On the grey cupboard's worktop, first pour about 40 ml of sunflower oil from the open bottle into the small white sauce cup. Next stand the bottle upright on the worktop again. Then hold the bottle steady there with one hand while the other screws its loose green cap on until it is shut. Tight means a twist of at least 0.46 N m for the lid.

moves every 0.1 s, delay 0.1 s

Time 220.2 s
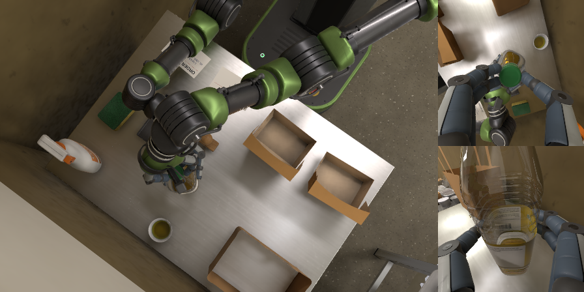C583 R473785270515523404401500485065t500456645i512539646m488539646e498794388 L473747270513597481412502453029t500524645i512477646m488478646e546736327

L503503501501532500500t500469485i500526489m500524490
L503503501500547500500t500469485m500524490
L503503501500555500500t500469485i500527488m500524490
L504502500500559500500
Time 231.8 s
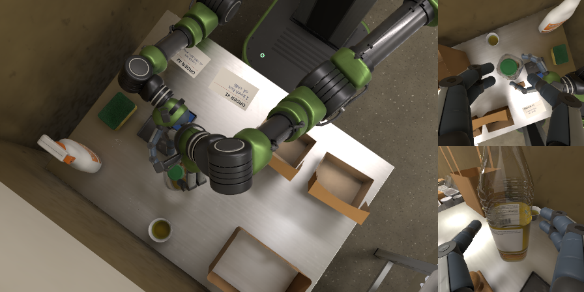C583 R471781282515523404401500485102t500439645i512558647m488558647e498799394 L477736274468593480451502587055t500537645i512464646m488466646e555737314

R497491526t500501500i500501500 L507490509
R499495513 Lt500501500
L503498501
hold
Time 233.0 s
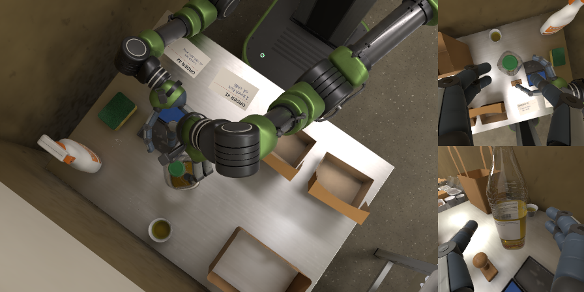C583 R470778291515523404401500485108t500436645i512562646m488563646e498801399 L478733276470593477444502583062t500540645i512461646m488461647e554739315

hold
hold
hold
hold
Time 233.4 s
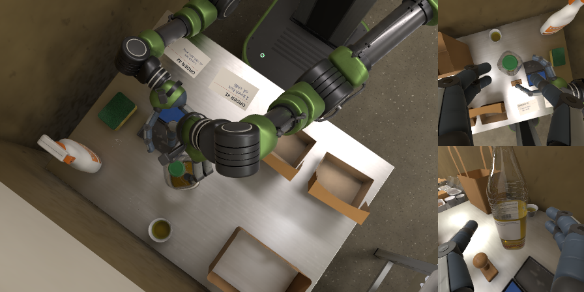C583 R470778290515523404401500485108t500436645i512562646m488563646e498801399 L478733276470593477444502583062t500540645i512461646m488461647e554739315

hold
hold
hold
hold
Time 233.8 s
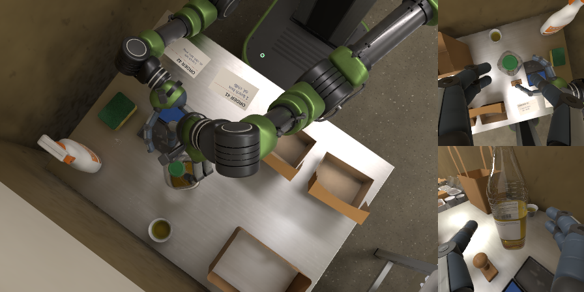C583 R470778290515523404401500485108t500436645i512562646m488563646e498801399 L478733276470593477444502583062t500540645i512461646m488461647e554739315

hold
hold
hold
hold
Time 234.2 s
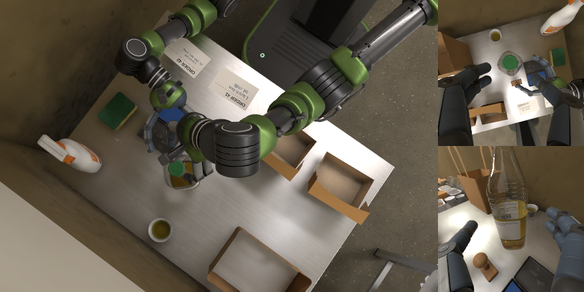C583 R470778290515523404401500485108t500436645i512562646m488563646e498801399 L478733276470593477444502583062t500540645i512461646m488461647e554739315

hold
hold
hold
hold
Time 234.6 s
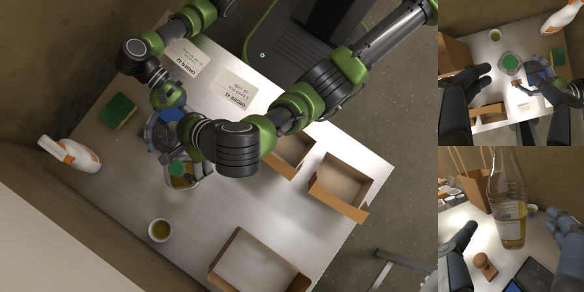C583 R470778290515523404401500485108t500436645i512562646m488563646e498801399 L478733276470593477444502583062t500540645i512461646m488461647e554739315

done
